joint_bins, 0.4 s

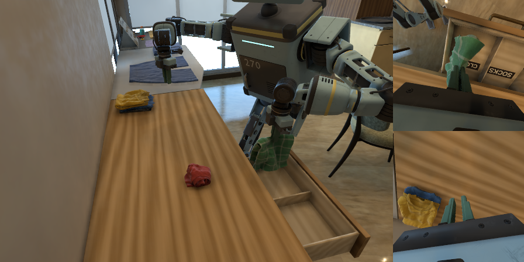R joints 120 67 -94 118 94 -91 46, 427 -329 991, 0 0 -100, -8 100 0, 15. L joints 82 66 -71 135 -102 89 -140, 340 262 894, -3 -6 -100, 45 89 -7, 3. Torso joints 439. Base. Camera 1054 675 1445, -52 -65 -55, -77 64 -4

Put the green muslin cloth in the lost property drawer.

128 128 128 128 128 128 128 35 117 126 122 121 115 117 123 8 128 128 128 128
